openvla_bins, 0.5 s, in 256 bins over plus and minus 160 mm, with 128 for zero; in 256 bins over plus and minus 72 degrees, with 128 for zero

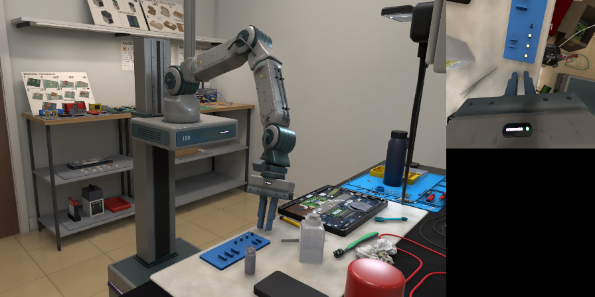R 107 195 872, -17 98 -8, -87 -11 48, 12. Base. Camera 409, 2 -97 -23

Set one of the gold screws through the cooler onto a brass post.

128 129 128 128 128 128 28 128 128 128
